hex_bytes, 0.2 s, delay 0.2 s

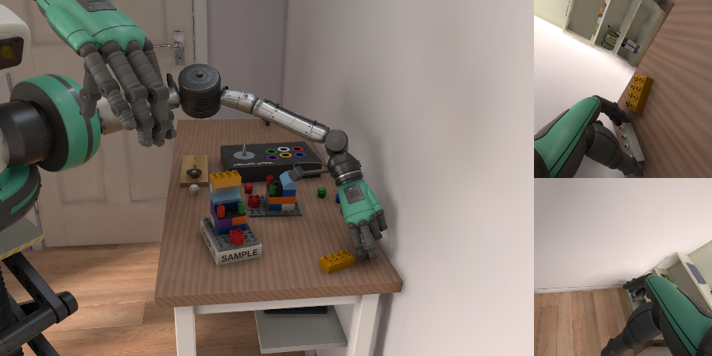R -149 152 461, 0 100 0, 85 0 -53, 96, tips 15 -12 123, 21 106 124, 4 106 125, -13 107 122, -28 104 102. L 222 518 782, 38 93 1, -2 0 100, 64, tips 15 5 125, 24 -71 126, 6 -78 125, -10 -40 65, -21 -39 59. Base. Camera 537, 2 43 90, 100 -4 0

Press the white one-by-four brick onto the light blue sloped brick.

8008008008008008000008008008008008008008008008008008008008008008007FA81B7B880080080089E8008008007F68347FE8008127F98017FA7E98007F37F6800800800
